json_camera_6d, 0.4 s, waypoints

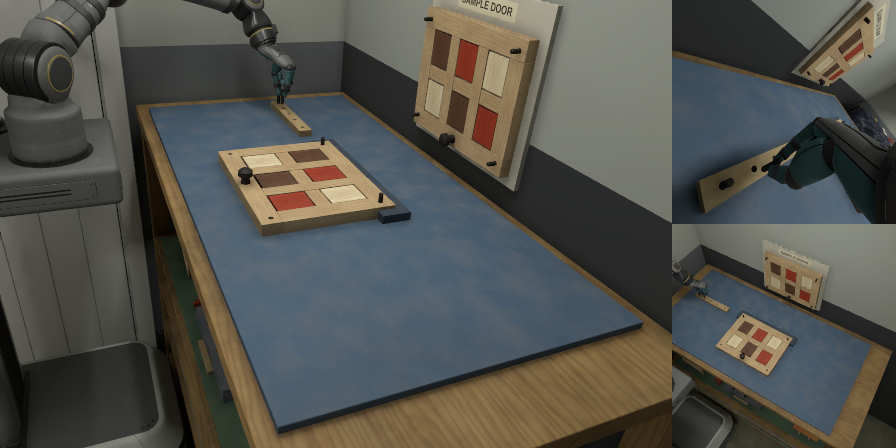R -129 -321 1378, -6 87 49, 78 35 -52, 0, tips 12 29 104, 14 44 106, 6 37 57. Base. Camera 482, 6 -87 -49
{"arm": {"position": [-0.129, -0.321, 1.378], "rotation": [0.624, -0.352, 0.698, 0.779, 0.348, -0.521], "gripper": 0.000, "thumb": [0.012, 0.029, 0.104], "index": [0.014, 0.044, 0.106], "middle": [0.006, 0.037, 0.057]}, "base": [0.000, 0.000, 0.000]}

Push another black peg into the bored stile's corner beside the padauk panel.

{"arm": {"position": [-0.155, -0.285, 1.276], "rotation": [0.851, -0.216, 0.479, 0.523, 0.446, -0.727], "gripper": 0.000, "thumb": [0.013, 0.034, 0.103], "index": [0.015, 0.038, 0.104], "middle": [0.006, 0.038, 0.056]}, "base": [0.000, 0.000, 0.000]}
